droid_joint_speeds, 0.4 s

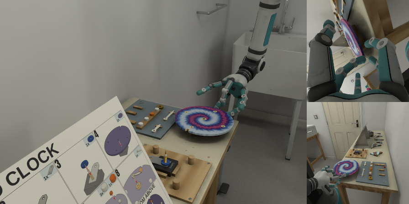R joints 37 64 108 -117 -68 -101, 453 -39 57, 21 88 -42, -96 9 -28, 132, tips 0 -92 146, 39 -13 147, 24 33 147, -53 73 146, 12 4 126. Torso joints 835. Base. Camera 192 906 524, 45 -78 -43, -86 -50 1

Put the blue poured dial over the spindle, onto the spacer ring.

[-0.13, 0.00, 0.00, 0.07, 0.01, 0.00, 0.16, 0.000, 0.000, 0.000, 0.000, 0.000, 0.000, 0.000, 0.000, 0.000, 0.000, 0.000, 0.000, 0.000, 0.000, 0.000, 0.000, 0.000, 0.000, 0.000]
